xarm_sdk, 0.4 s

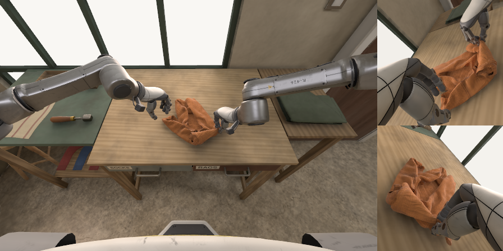R 551 -137 871, 0 0 -100, 86 52 0, 0, tips 17 42 136, 19 58 136, 8 56 137, -11 51 132. L 568 116 955, 0 1 -100, -71 71 1, 36, tips 14 -24 134, 25 -76 135, 6 -76 135, -12 -77 132. Base. Head 0 53. Camera 131 0 1453, 60 0 -80, 0 -100 0
right.set_servo_cartesian([551.1, -136.8, 870.7, 179.8, -0.1, 121.0])
right.set_gripper_position(0)
right.move_thumb(17.0, 42.1, 135.7)
right.move_index(19.3, 57.7, 135.9)
right.move_middle(8.3, 56.4, 137.1)
right.move_ring(-10.9, 50.8, 131.6)
left.set_servo_cartesian([568.3, 116.2, 954.9, 179.6, 0.1, -134.9])
left.set_gripper_position(293)
left.move_thumb(14.3, -24.4, 134.1)
left.move_index(24.9, -76.4, 135.1)
left.move_middle(6.4, -76.4, 135.1)
left.move_ring(-11.6, -77.4, 131.6)
base.move(0.0, 0.0, 0.0)
head.move(0.1, 52.7)

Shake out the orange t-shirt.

right.set_servo_cartesian([548.9, -150.1, 868.7, 179.9, -0.3, 115.0])
right.move_thumb(21.7, 77.4, 119.0)
right.move_index(21.3, 39.0, 127.9)
right.move_middle(5.9, 43.1, 130.0)
left.set_servo_cartesian([572.8, 109.3, 951.7, 179.5, 0.0, -137.8])
left.set_gripper_position(294)
left.move_thumb(14.7, -24.9, 133.7)
left.move_index(24.9, -76.6, 135.2)
base.move(0.0, -0.1, 0.0)
